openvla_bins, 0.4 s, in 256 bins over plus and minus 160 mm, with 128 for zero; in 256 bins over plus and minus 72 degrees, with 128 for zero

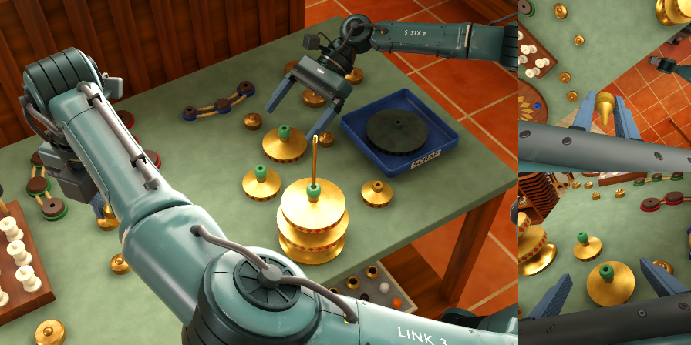R 61 -99 1156, -61 79 4, -67 -54 50, 102. L -179 49 746, 6 64 77, 92 27 -29, 27. Base. Camera 891, -5 -64 -77

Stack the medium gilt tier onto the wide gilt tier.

121 153 147 128 128 128 236 128 128 128 128 128 128 0 128 128 128
